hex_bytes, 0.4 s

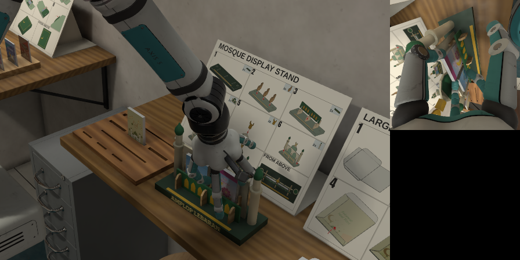R 90 681 877, 22 92 32, -89 5 45, 64, tips 0 -42 147, 89 -29 145, 20 27 145, -26 37 147, -94 -30 144. Base. Camera 811, 2 54 84, 100 -4 0

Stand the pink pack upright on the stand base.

8277FE8B07E8850800AF5800800800800800800800800800800800800800800800800800800
